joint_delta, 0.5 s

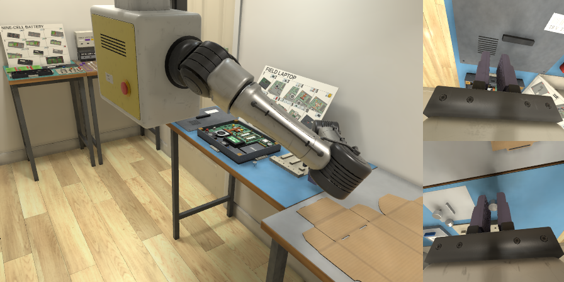R joints 35 56 -56 106 59 -85 138, 442 -328 36, 0 -1 -100, -100 8 0, 14. L joints 96 68 -122 111 83 -65 -51, 439 392 125, 0 0 -100, 100 -8 0, 15. Torso joints 377. Base. Camera -433 -840 624, 57 70 -44, 79 -62 3

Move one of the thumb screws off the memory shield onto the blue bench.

R494490494485486507502486 B500500500
